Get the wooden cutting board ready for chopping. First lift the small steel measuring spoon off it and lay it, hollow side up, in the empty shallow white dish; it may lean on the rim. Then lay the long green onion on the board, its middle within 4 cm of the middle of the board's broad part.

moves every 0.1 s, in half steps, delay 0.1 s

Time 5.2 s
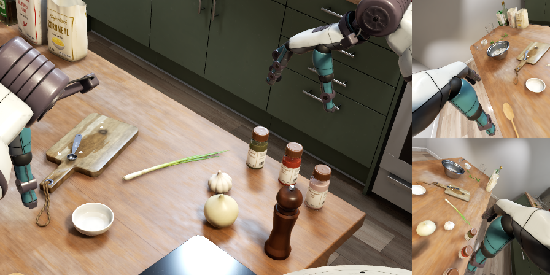C536 R569662526500600500426499568119t521486652i530630654m506630655e679662465 L442656432500600500574500432119t522514652i530370654m506370654e418639313

hold
Ri499500500m500498500
Ri497500500m500476498
Ri494500500m501446482 L500500500
Ri493500499m502435454
Rm502455449
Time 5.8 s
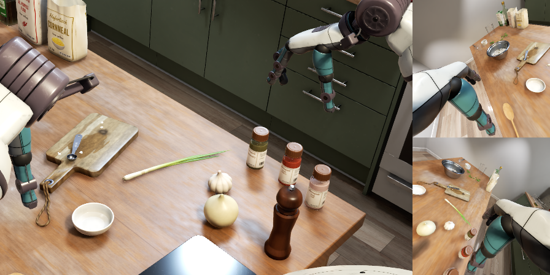C536 R569662526500600500426499568114t521486652i528629653m506613653e679663465 L442656432500600500574500432119t522514652i530370654m506370654e418639313

Rm502482466
hold
Rm500498492
Ri500499500m500499494
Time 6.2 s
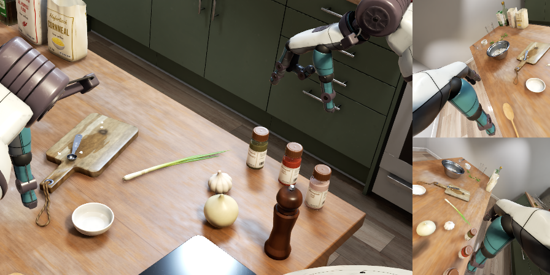C536 R570662526500600500426499568084t521486652i522626654m508555600e679663466 L442656432500600500574500432119t522514652i530370654m506370654e418639313

R489504502500498500500t500503501i500496501m500500496
R473510505500496500500t500507501i499494500
R450516506500492500500t500510501i499494499e490424488
R433520509502490500500t500510500i500495498e477410491
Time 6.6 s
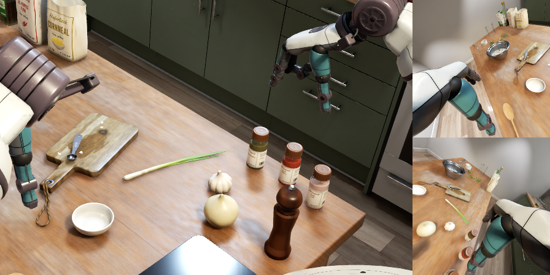C536 R567663527500600500425500567075t522490653i522617656m508554593e679659465 L442656432500600499574500432119t522514652i530370654m506370654e418639313

R420526513502488500500t500510500e463416501
R413530516502486500500t500510500i500496499
R409532517502486500500t500510500i500493500
R403532518502486502500t500509499i500490496
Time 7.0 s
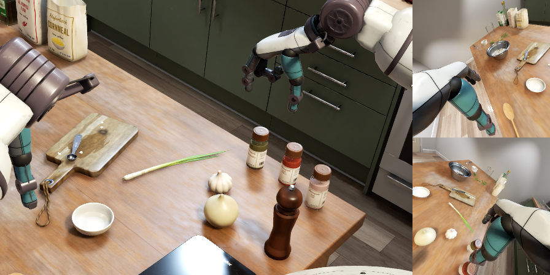C536 R554667529501600501421500561061t522502653i522612654m508554593e671640464 L442656431500600500574500432119t522514652i530370654m506370654e418639314

R395534516502484502500t501510493i501490490
R391536517502482502500t502512485i502491485
R389538517504482503500t502510483i503492486
R388540519504482503500t501506487i502491491
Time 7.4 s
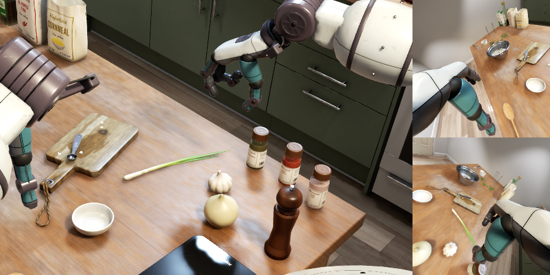C536 R531674532502600501414501551037t523518646i523596644m508554593e655628470 L442656432500600500574500432119t522514652i530370654m506370654e418639314

R388538519504482503500t500506494i501491496
R388536519502482502500t500508498
R388536519502484502500t500508500i501495500
R388538519504484503500t500499500i500497499m500500499
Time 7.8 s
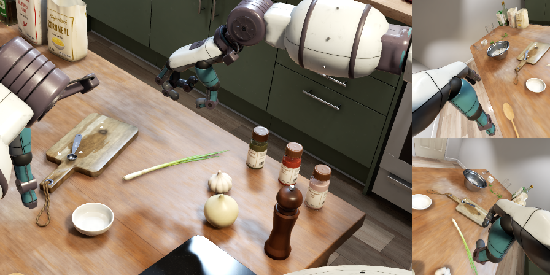C536 R511681536502600503409501541024t524526633i525586635m508554593e633623477 L442656432500600499574500432119t522514652i530370654m506370654e418639314

R388538519504482503500t500498500i500499500m500499500
R388538519504482503500t500501500m500500501
R388536521502482502500t500504500m500500501
R388536519502482500500t500502499i500499500
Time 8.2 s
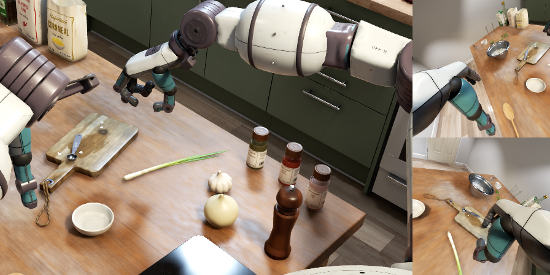C536 R485690540502600504404500528019t524529633i526583635m508554593e611626483 L442656432500600500574500432119t522514652i530370654m506370654e418639314

R388538519504482501500t501505498i501494498m500500497
R391542517504484503500t500501500i500500501m500500499
R399544517504484503500t500502500i500499500e399568515
R417550516504486503500t500499501i500503501m500500501e415576516
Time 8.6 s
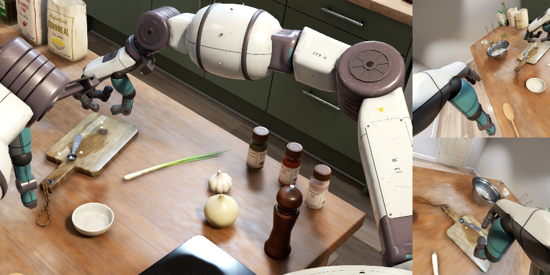C536 R462698544501600505401501515013t524534632i526580634m508554592e587634487 L442656432500600500574500432119t522514652i530370654m506370654e418639314

R440556513502488502500i500502500m500500501
R468554508502492502500
R487542502
R500524500
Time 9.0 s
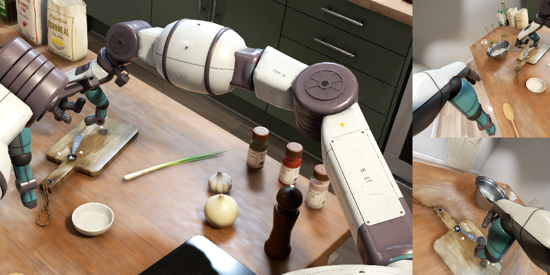C536 R449709546500600506400500507015t524533633i526583635m508554593e573647489 L442656432500600499574500432119t522514652i530370654m506370654e418639314

hold
hold
hold
R500500500
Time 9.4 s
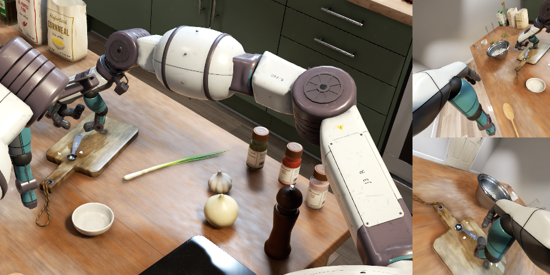C536 R449712546500600507400499506015t524533633i526583635m508554593e573649489 L442656432500600500574500432119t522514652i530370654m506370654e418639313

hold
R498510502500498500500
R491528502
R489546502
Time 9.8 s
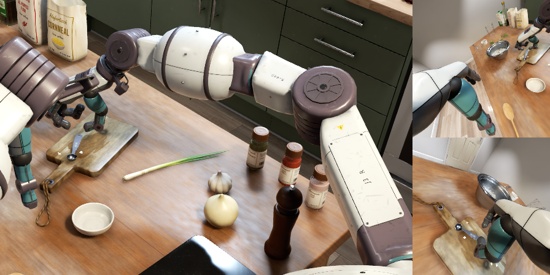C536 R449712546500600507400499506015t524533633i526583635m508554593e573649489 L442656432500600499574500432119t522514652i530370654m506370654e418639313

R492552500
R498544502
R500530500
R502518498
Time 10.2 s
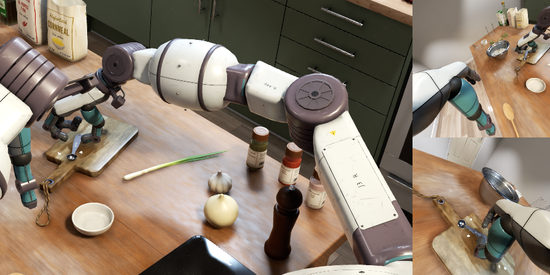C536 R447722546500600507400500506015t524533633i526583635m508554593e571654490 L442656432500600499574499432119t522514652i530370654m506370654e418639314

R500508498
hold
Ri500500501
Ri499501502
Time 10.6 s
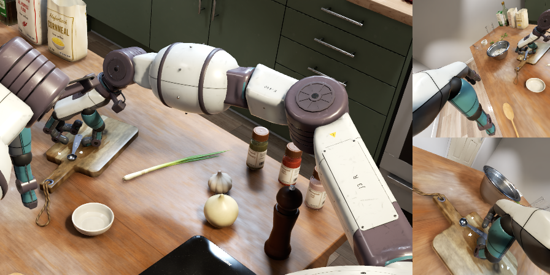C536 R447723546499600507400499506015t524533633i526583634m508554593e571655490 L442655431500600500574500432119t522514652i530370654m506370654e418639313

Rt500504500i500498501
R500504500t500505500i500496501
R500504500
Ri501496501
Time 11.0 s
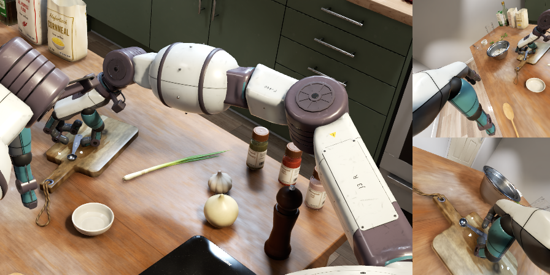C536 R447723546499600507400499506011t524536633i526581635m508554593e571655490 L442656432500600500574500432119t522514652i530370654m506370654e418639313

Rt500501500i501496501
R502504500t500501500i501496501
Rt500502500i500496501
Rt500503500i500496501
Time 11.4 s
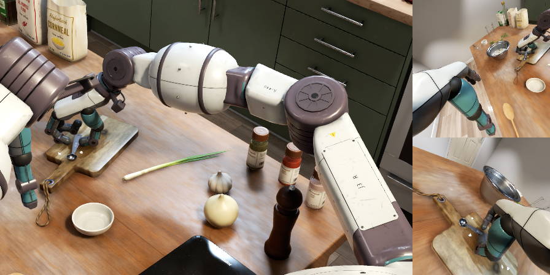C536 R447723546499600507400499506006t524539633i527576635m508554593e571654490 L442656432500600500574500432119t522514652i530370654m506370654e418639313

Rt500504500i500496501
Rt500504500i500495500
Rt500499500i500498500
Rt500501499i500499499m500500499
